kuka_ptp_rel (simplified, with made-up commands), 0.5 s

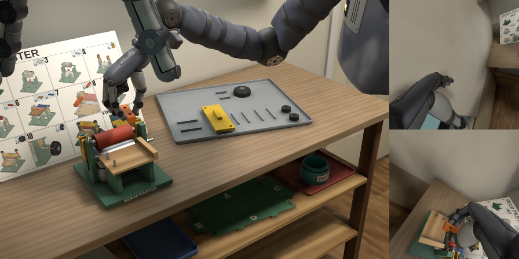R joints 30 23 -31 106 33 -81 9, 545 -109 187, 0 0 -100, 87 50 0, 13, tips 15 31 124, 24 59 125, 6 60 125, -10 42 56, -22 42 51. L joints 10 83 36 112 88 -101 18, 397 464 515, 0 0 -100, -100 0 0, 96, tips 15 12 123, 21 -106 124, 4 -106 125, -13 -107 122, -28 -104 102. Torso joints 811. Base. Camera 282 738 619, 12 -87 -48, -99 -12 -4

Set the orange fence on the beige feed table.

R: PTP_REL {A1 3.97, A2 -6.00, A3 -4.82, A4 -12.39, A5 2.59, A6 7.12, A7 -9.59}
R: GRIP(0.0)
R: SET_index({index_x -0.4, index_y -1.1, index_z -0.6})
L: PTP_REL {A1 0.02, A2 0.07, A3 0.00, A4 0.09, A5 0.06, A6 0.00, A7 0.11}
